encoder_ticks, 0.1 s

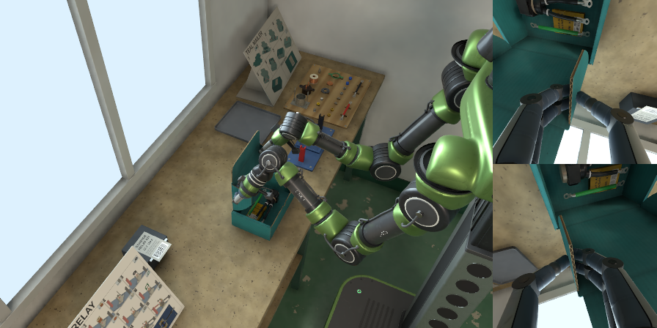R joints -18 18 100 -36 -102 -68, 640 -101 994, 51 19 -84, 4 97 24, 0, tips 0 -14 143, 12 0 143, -12 1 143. L joints -17 17 102 -34 -99 -73, 640 108 996, 49 -22 -84, 4 97 -23, 0, tips 0 8 142, 12 -6 143, -12 -7 144. Torso joints 677. Base. Camera 177 979 2243, 30 -60 -75, -90 -44 0
1841,2249,3189,1643,893,1275,0,0,-14,143,12,0,143,-12,1,143,1860,2240,3206,1662,923,1215,0,0,8,142,12,-6,143,-12,-7,144,677,0,0,2048

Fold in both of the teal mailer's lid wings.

1819,2185,3244,1619,950,1335,0,0,2,136,12,-9,138,-12,-9,138,1843,2173,3259,1644,994,1264,0,0,-4,136,12,6,136,-12,0,141,677,0,0,2048
